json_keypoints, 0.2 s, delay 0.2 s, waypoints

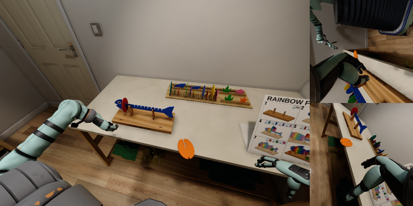R 416 -213 916, 0 0 -100, 64 77 0, 81, tips 13 -11 103, 18 88 105, 3 89 106. L 332 445 898, 60 2 -80, 13 98 13, 14, tips 12 -26 104, 18 -53 105, 3 -53 105. Base. Head 30 37. Camera 122 44 1395, 62 40 -67, 50 -87 -5
{"right": {"points": [415.8, -213.0, 1036.1, 383.8, -252.1, 916.2, 448.1, -174.6, 916.1], "thumb": [12.7, -10.7, 103.2], "index": [17.9, 88.2, 104.6], "middle": [3.0, 89.1, 105.7]}, "left": {"points": [259.6, 442.2, 993.2, 334.1, 461.9, 899.7, 329.8, 428.2, 895.4], "thumb": [12.5, -25.9, 104.3], "index": [17.9, -52.8, 105.2], "middle": [3.0, -52.7, 105.0]}, "base": [0.0, 0.0, 0.000], "head": [0.523, 0.647]}

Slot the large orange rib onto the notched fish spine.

{"right": {"points": [416.8, -211.9, 1036.1, 384.4, -251.3, 916.4, 448.6, -173.8, 915.8], "thumb": [12.6, -10.6, 102.7], "index": [17.9, 89.1, 104.5], "middle": [3.1, 88.5, 105.6]}, "left": {"points": [255.7, 361.5, 967.1, 346.7, 386.4, 891.0, 338.4, 355.4, 878.7], "thumb": [12.6, -25.8, 104.2], "index": [17.9, -52.9, 105.2]}, "base": [-0.2, -0.2, -0.001], "head": [0.514, 0.647]}
